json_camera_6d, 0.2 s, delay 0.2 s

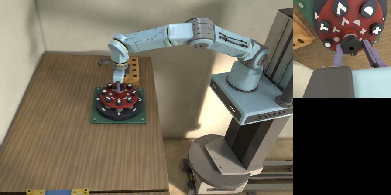R -122 -70 1227, -7 75 65, -7 65 -76, 46. Camera 880, 7 -76 -65
{"arm": {"position": [-0.122, -0.070, 1.227], "rotation": [0.995, 0.097, -0.006, -0.068, 0.648, -0.758], "gripper": 0.046}}

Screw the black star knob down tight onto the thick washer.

{"arm": {"position": [-0.121, -0.073, 1.226], "rotation": [0.994, 0.107, -0.017, -0.083, 0.648, -0.758], "gripper": 0.060}}
